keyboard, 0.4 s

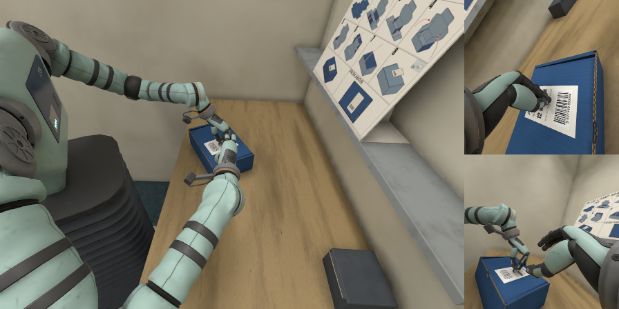R -19 404 458, -25 57 78, 42 -66 62, 43, tips 13 11 104, 18 67 105, 3 67 105. L -26 512 613, 0 100 0, -97 0 24, 0, tips 11 -39 103, 19 -38 104, 4 -40 104. Base. Camera 1405, 2 68 73, 100 -3 0

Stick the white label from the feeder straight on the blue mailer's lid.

L> a25 r9 s14 thumb -1 4 3 index 1 -4 2 middle 0 -3 2
